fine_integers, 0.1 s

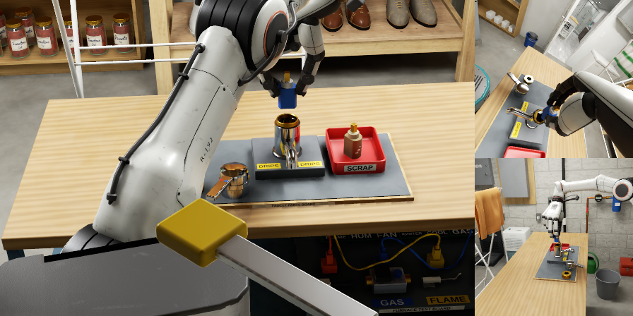R 598 -367 180, 1 0 -100, 41 91 0, 24, tips 23 43 176, 35 88 178, 9 89 178, -14 61 79, -31 60 72. Camera -642 7 858, 82 -18 -54, -24 -97 -3
59825,-36743,17996,6513,30676,24,2406,2264,4296,17617,3493,8782,17767,930,8883,17768,-1401,6072,7936,-3119,5993,7247

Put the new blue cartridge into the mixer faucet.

59782,-36763,16639,6526,30732,81,909,2612,8000,16212,3113,6925,17087,825,6993,16964,-1430,6062,7927,-3065,5990,7256
